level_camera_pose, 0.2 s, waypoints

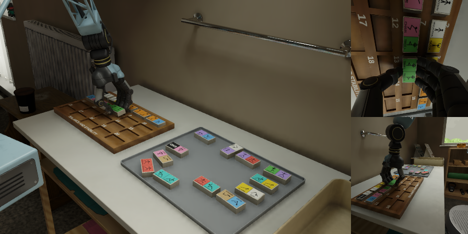R -226 553 1217, 18 98 6, 72 -17 68, 31, tips 0 -28 175, 30 26 178, 0 26 178, -30 26 178. Camera 1365, 1 44 90, 100 -1 0
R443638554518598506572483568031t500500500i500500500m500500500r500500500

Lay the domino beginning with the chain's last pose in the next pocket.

R443639554513599505573487567016t500515495i500491498m500491498r500491498
